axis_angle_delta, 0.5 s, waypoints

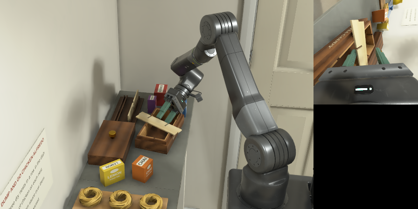R 438 -319 75, 44 74 -52, 26 44 86, 58. Base. Camera 236 1139 1051, 13 -84 -52, -99 -16 0

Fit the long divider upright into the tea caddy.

position: 0.0 0.0 0.0; gripper: 5.2
base: 0.0 0.0 0.0
